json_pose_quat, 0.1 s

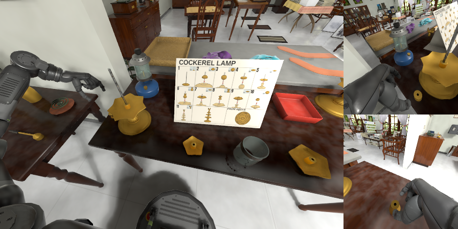R 458 -838 80, 49 9 -87, 17 -99 0, 26, tips 15 18 124, 15 75 125, 7 43 74, -10 40 66, -22 39 59. L 508 481 141, -14 -38 -91, -94 34 0, 43, tips 15 -7 124, 15 -87 125, 6 -43 74, -10 -41 66, -22 -39 60. Base. Camera 168 17 498, 60 16 -78, 21 -98 -4
{"right": {"position": [0.458, -0.838, 0.080], "rotation": [0.024, -0.962, -0.082, -0.258], "gripper": 0.026, "thumb": [0.015, 0.018, 0.124], "index": [0.015, 0.075, 0.125], "middle": [0.007, 0.043, 0.074], "ring": [-0.010, 0.040, 0.066], "little": [-0.022, 0.039, 0.059]}, "left": {"position": [0.508, 0.481, 0.141], "rotation": [0.170, 0.563, -0.800, 0.119], "gripper": 0.043, "thumb": [0.015, -0.007, 0.124], "index": [0.015, -0.087, 0.125], "middle": [0.006, -0.043, 0.074], "ring": [-0.010, -0.041, 0.066], "little": [-0.022, -0.039, 0.060]}, "base": [0.000, 0.000, 0.000]}

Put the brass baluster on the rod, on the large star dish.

{"right": {"position": [0.459, -0.836, 0.081], "ring": [-0.010, 0.040, 0.065], "little": [-0.021, 0.039, 0.059]}, "left": {"position": [0.508, 0.480, 0.141], "rotation": [0.171, 0.563, -0.800, 0.120], "index": [0.016, -0.086, 0.125], "ring": [-0.010, -0.041, 0.067], "little": [-0.021, -0.039, 0.060]}}
